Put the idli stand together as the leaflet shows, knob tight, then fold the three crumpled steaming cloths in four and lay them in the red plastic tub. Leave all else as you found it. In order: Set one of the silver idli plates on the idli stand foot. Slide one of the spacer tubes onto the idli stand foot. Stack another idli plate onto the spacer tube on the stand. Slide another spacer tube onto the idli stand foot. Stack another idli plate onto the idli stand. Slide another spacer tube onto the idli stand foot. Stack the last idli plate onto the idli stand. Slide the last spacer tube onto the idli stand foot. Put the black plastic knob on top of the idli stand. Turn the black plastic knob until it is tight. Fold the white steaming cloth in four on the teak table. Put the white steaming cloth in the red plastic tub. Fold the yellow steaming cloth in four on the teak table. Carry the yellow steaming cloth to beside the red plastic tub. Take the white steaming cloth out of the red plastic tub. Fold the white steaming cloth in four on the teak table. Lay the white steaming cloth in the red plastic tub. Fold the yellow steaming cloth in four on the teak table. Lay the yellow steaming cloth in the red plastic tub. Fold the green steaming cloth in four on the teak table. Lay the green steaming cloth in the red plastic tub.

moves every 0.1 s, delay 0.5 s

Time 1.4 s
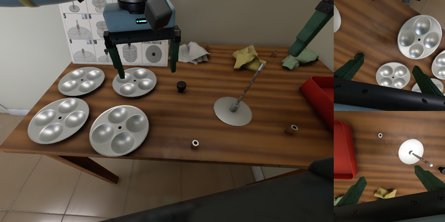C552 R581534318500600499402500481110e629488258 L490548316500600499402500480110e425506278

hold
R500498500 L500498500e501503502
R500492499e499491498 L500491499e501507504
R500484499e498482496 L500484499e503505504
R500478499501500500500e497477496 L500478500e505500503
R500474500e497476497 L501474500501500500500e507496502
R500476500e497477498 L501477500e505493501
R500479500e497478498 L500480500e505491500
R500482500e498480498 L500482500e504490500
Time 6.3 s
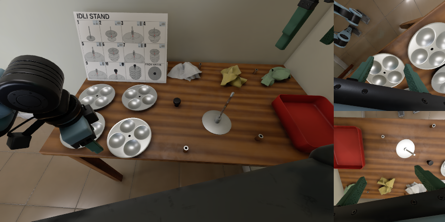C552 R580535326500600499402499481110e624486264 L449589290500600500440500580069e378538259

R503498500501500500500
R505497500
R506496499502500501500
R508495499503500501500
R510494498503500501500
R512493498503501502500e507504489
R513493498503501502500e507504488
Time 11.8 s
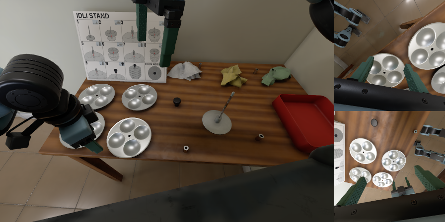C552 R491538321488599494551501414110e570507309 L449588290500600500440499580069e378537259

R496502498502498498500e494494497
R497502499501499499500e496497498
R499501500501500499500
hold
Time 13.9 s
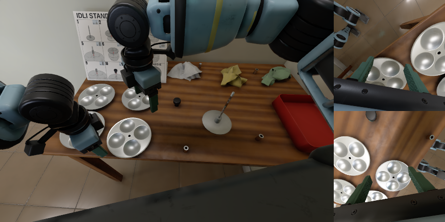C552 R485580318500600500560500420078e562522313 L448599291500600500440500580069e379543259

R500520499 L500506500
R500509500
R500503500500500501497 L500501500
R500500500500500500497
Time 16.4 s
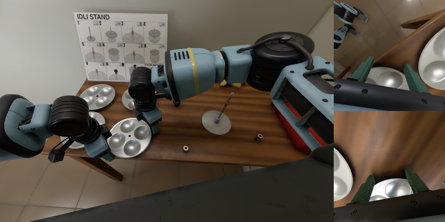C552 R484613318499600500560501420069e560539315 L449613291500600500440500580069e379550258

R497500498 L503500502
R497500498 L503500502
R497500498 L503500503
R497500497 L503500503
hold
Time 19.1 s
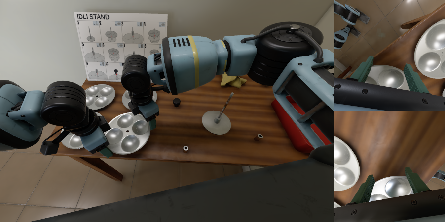C552 R483603317501600502559501419070e559534315 L450603292499600499440500580070e380546261

R503477498499503501500 L506476508502504499500
R506468499499505501500 L507468511502506499500
R508464499498506501500 L508463512501507499500
R508463500498506502500 L509461512501507499500
R508463500499506501500 L508462511501507499500
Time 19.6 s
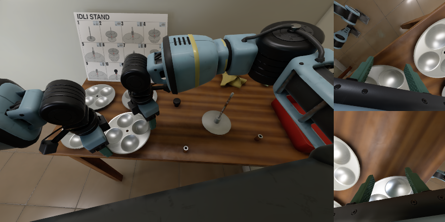C552 R483601317501600502558501419070e560533315 L450602293499600499441501581070e381545261

R509463499499507501500 L508462511501507499500
R509462500499507501500 L508462510501507499500
R509463501499506501500 L508463511501507499500
R507468501499506501500 L507468509501506499500
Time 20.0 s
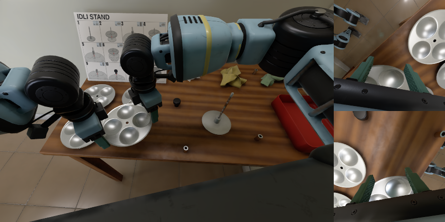C552 R487588318501600501551501414070e565526314 L452588296499600499448500586070e384538265

R504476500499504501500 L506476507501505499500
R502487500 L505486504
R499494500500501501500
R498498499
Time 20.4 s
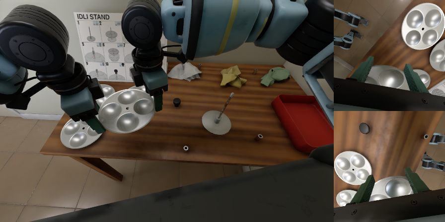C552 R492572319501600501542501409070e570518313 L455571301499600500457500590070e388530268

R498499499 L502499500500501499500
hold
hold
L502500501
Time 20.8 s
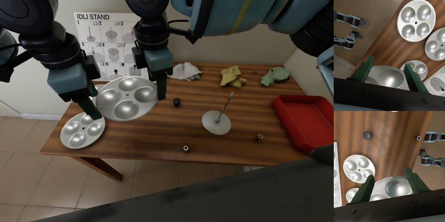C552 R494563319501600500537500407069e571516312 L456563303499600500462500592070e390527270

B500500498
B501500495
B501500492
B502500490
B502501488
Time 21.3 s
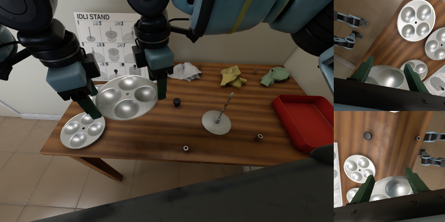C552 R494563319500600501537500407070e571516312 L456563303499600500462500592070e390527270

B502501486
B502500485
B502500484
B502500484
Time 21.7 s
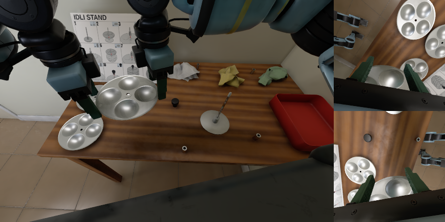C552 R494563319500600501537501407070e571516312 L456563303499600500462500593070e390527270

B503501484
B503501484
B502500485
B502500486
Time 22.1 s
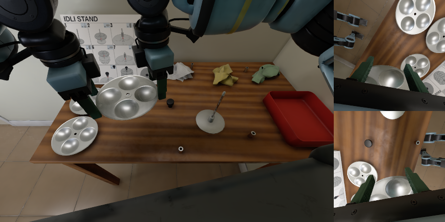C552 R494563319500600501537500407070e571516312 L456563303499600500462500593070e390527270

B502500488
B501501490
B501501492
B501500495
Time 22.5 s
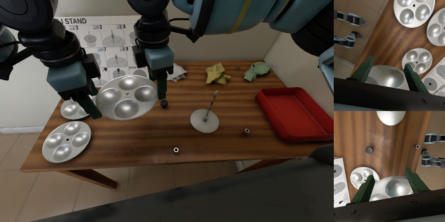C552 R494563319500600501537500407070e572515312 L456563303499600500462500593070e390527270

B500500497
B501500493
B503500479
B506501462
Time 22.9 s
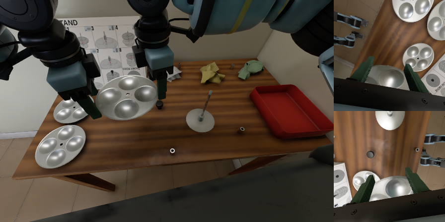C552 R494563319500600501537500407070e571516312 L456563303499600500462500593070e390527270

B508501450
B508501447
B507501455
B504501470
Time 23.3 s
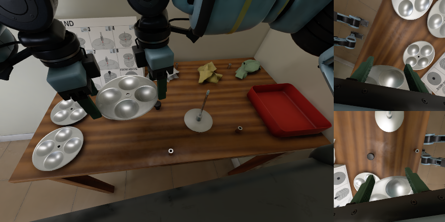C552 R494563319501600501537501407070e571516312 L456563304499600500462500593070e390527270

hold
L501499499
hold
hold
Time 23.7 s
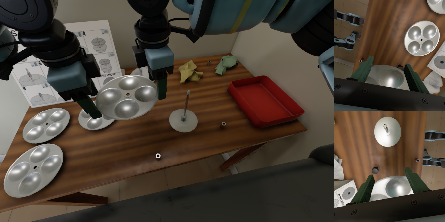C552 R494563319500600501537500407070e571515312 L456563303499600500462500593070e390527270

hold
R500499499499501500500 L504500502501502499500
R506499500499503500500 L510500505501503499500
R513500502500504501500 L517499509500505499500
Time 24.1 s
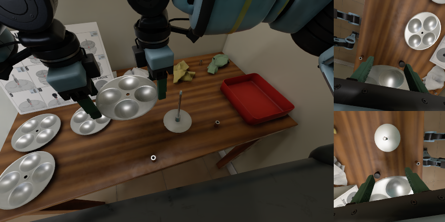C552 R494563319500600501537501407070e571516312 L456563303499600500462500593070e390527270

R520500503500506501500 L522499512500507499500
R525500502500508501500 L524499514501509499500
R527500502500509501500 L524500514501510499500
R527500503500509501500 L523499514500509500500
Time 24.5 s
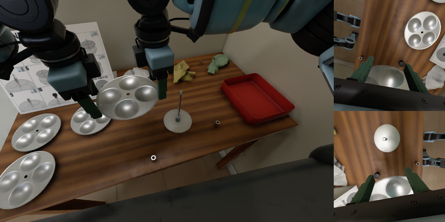C552 R496563320501600500535500406070e573516312 L457563304499600500464499593070e391527271

R527500503499509501500 L522499514500509500500
R526500502499509500500 L522500514501509500500
R522501500500509500500 L523501514501509500500
R518501500500509500500 L523500513500509500500
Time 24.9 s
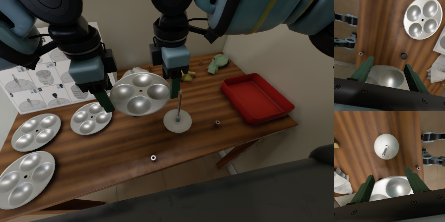C552 R506563321501600501525501403069e583517311 L466563310500600500475500597069e400527277

R516501500500509500500 L522500513500509500500
R515500499500509499500 L521501513501509500500
R513500499500509500500 L521501512501509500500
R512501500499508500500 L521501511500509500500
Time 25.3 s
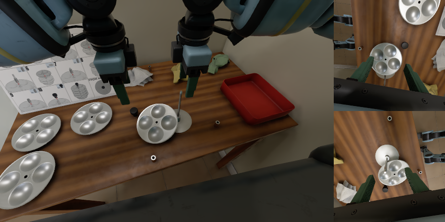C552 R517563322500600500511500401069e593518308 L476563316500600500488499599069e410526282

R511502499499508500500 L520501510500508500500
R510505500500507500500 L518504509501507500500
R507511500500505500500 L515511507501505499500
R504515500500504500500 L513516505500504499500
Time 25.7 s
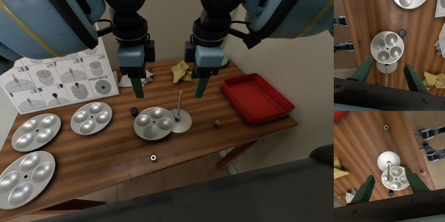C552 R524563322500600501497501400069e599519306 L486563322500600500502500600069e421526286

R502514501500503500500 L511514504500503500500
R500510501500502500500 L509510502
R498505500 L507505499
R496501500 L504501499
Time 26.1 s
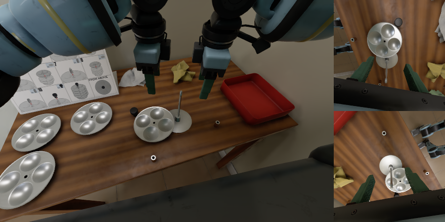C552 R528566322500600500487500401069e603520305 L494565326500600501513499599069e429527288

R495500500 L503500499
R496500501 L504500500
R498500501
hold
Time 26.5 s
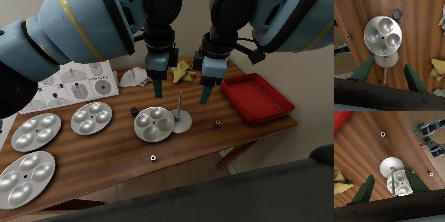C552 R528571322500600500484500401069e604523305 L498570326500600500515500599069e432530289

hold
R502493501500496501500 L493495498500497499500
R505487503500493502500 L486489495500493497500
R506483505501490504500 L481485493500490495500
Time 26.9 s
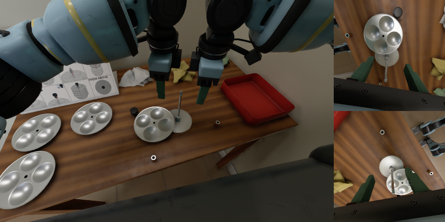C552 R527571322500600500484500401069e602523306 L499570326500600501515499599069e434530289

R506483505501487505500 L479484492499489495500
R504488504500486504500 L480489491499487496500
R500494503499486504500 L482494490500486496500
R495498503499485503500 L484498489500485497500
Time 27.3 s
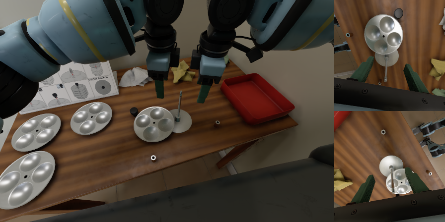C552 R528568323498600500489500401069e604522305 L496568325502600501510499599069e430529288

R491499504499484502500 L485499488500484497500
R487500506499484502500e489499506 L486501487501484498500e477499491
R484501507499485502500 L486501486501485498500
R481501508500485502500 L488501485501485498500
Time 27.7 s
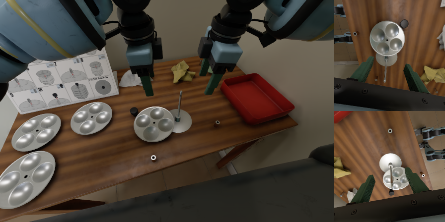C552 R529562325491600499510499401069e607522303 L488563321509600502490499600069e418530285

R479501509499485502500 L489501485500485498500
R478500510499484502500 L490501485500484498500
R478501511499484502500 L491501485501484498500
R478502511500485502500 L493501485501485498500
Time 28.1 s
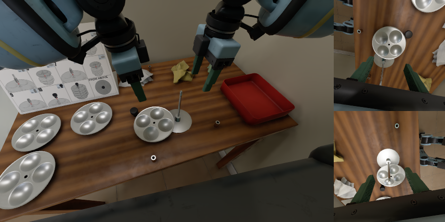C552 R524562327489599494534498406069e602523306 L481563316511599506467498594069e408530282

R478502510500485502500 L495501487501485498500
R479502510499484502500 L497502488501484498500
R481502509499485502500 L499502489501485498500
R484502508500485502500e479498504 L500502490500485498500
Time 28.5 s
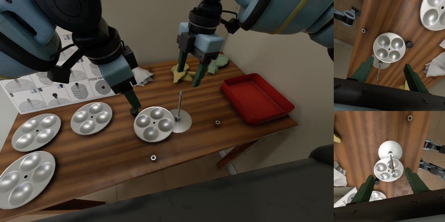C552 R514563331488599489556498417069e592524310 L477563309512599510445498583069e401531278

R486505507500485502500 L502505492500485498500
R489518506500487501500 L505519493501487499500
R491533506500489500500 L508533494500488499500
R494540505500491500500 L507539497500491500500
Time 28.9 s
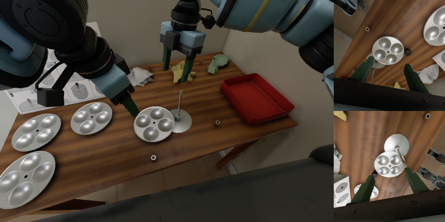C552 R505564335488598485574499432069e581526313 L475564303512598515427499568069e397531276

R497541502500494500500 L503541499500494500500e501519501
R499540500e501518501 L501540500
R500539499e502516500 L500539500
R501534500 L500534501
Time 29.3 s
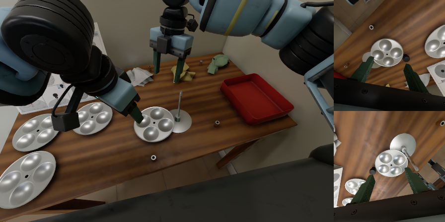C552 R499572338490598482586500449069e574530315 L477572300511598518414500551069e398535276

R501531500 L500530501
R500524500 L500524500
R500517500 L500517500
R500509500 L499509500
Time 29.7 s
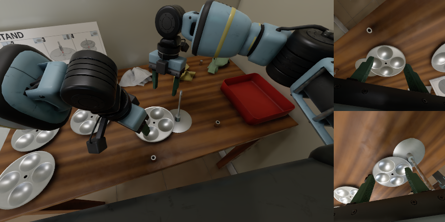C552 R499589338491598481589500454069e574538315 L479589300510598519411500546069e398543276

L500503500
R500500500500499500500
hold
hold
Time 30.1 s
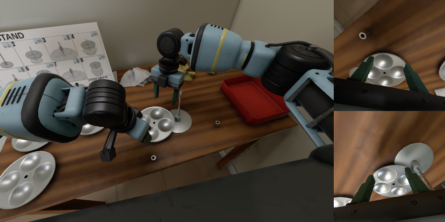C552 R499600338491598481589500454069e574544315 L479600300510598519411500546069e398550275

R500503500 L500503500
R500506500 L500507500
R500509500 L500510500
R500511500 L500513500
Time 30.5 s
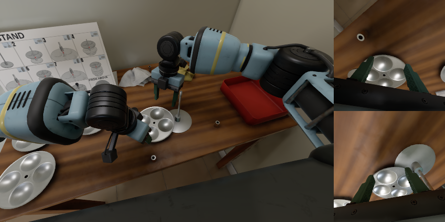C552 R499601339491598481589500454069e574545314 L478601300510598519411500546069e397551275

R500513501 L499514500
R500513501 L499514500
R500513500500501500500 L500513501
R500512499 L501512501
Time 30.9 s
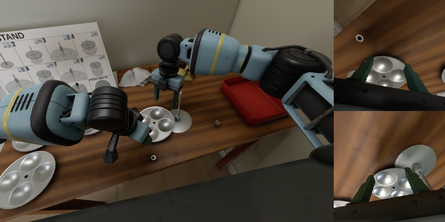C552 R499603338491598481589500454069e574546314 L479604300510598519411500546069e398552275

R499510499e500501500 L501510501500499501500
R499507499 L501507501
L500503500500500500500
hold
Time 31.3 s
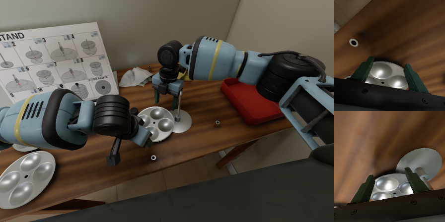C552 R499609339491598481589500454069e573549314 L478610300510598519411500546069e398556274

hold
hold
R500500499 L501500501
hold
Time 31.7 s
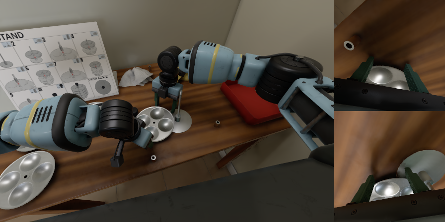C552 R499612338491598481589500454069e573549314 L479613300509598519411500546069e398557274

R499500498 L501500502e501496502
R498500498 L501500503
R498500498 L502500503
R498500497 L502500503
R498500496500499500500 L502499504
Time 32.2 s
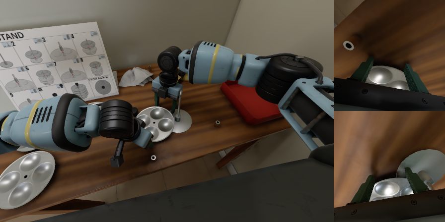C552 R498612338491598481589500454069e573549314 L479613301509598519411500546069e399557274

R497500495 L503499505
R497500494
R497501494499499501500 L503499505501501499500
hold
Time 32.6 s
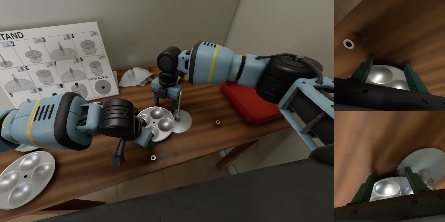C552 R498612337491598482588500453069e573549314 L479613301509598518411500546069e399556275

R496501494
hold
hold
hold
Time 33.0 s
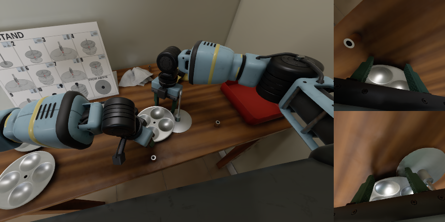C552 R498612337491598483588500453069e573549314 L480613301509598517411500546070e400556275

R495501493 L503499506
R495501492 L503499507
hold
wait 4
R495500488 L504498504
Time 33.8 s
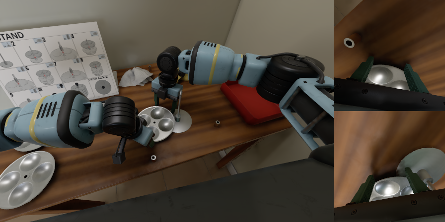C552 R498611337491598484588500452069e573549314 L480613301508598516411500546070e400556275

R496499485 L505497501
R496497485497498502500 L505494500
R495495487 L504490502502500499500
R494493489496498502500 L503486504
R493490489 L502484505502500499500
R493489490496498503500 L502482505501501499500
R494488490 L502482506501501499500
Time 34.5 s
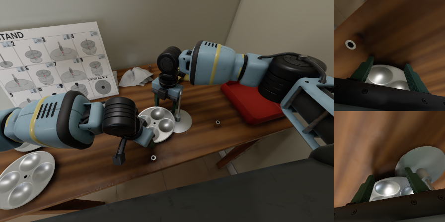C552 R499611336491598484588500452070e575549314 L480613300508598516411500546070e400556275

R494488490496498502500 L502483506
R493488490 L502484506
R493488491 L502484506
R494488491 L503484506
